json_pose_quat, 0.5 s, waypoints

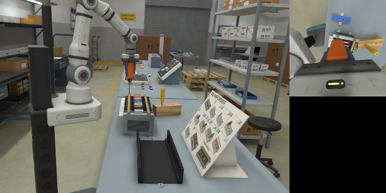R 424 94 286, 1 0 -100, 99 -14 1, 41. Base. Camera -250 -1379 549, 46 85 -26, 88 -46 5
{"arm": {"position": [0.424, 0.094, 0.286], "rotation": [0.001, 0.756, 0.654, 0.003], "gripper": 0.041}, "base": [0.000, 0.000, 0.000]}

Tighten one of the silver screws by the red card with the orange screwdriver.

{"arm": {"position": [0.424, 0.094, 0.279], "rotation": [-0.003, 0.759, 0.651, 0.003], "gripper": 0.032}}
